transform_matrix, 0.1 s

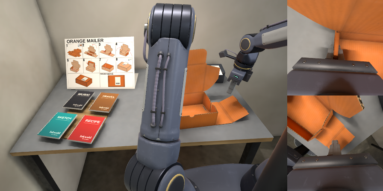R 456 -193 123, 13 11 -99, 73 -69 2, 0. L 493 108 24, 49 0 -87, 0 -100 0, 9. Base. Camera -176 226 596, 82 -5 -58, -10 -99 -6
right matrix: 0.674 0.727 0.132 0.456 0.719 -0.687 0.110 -0.193 0.170 0.021 -0.985 0.123; gripper: 0.000
left matrix: 0.874 -0.002 0.485 0.493 -0.003 -1.000 0.000 0.108 0.485 -0.001 -0.874 0.024; gripper: 0.009
base: 0.000 0.000 0.000

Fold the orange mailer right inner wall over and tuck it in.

right matrix: 0.770 0.609 0.188 0.460 0.595 -0.793 0.131 -0.210 0.229 0.011 -0.973 0.118
left matrix: 0.862 -0.001 0.506 0.494 0.000 -1.000 -0.003 0.107 0.506 0.003 -0.862 0.019; gripper: 0.008
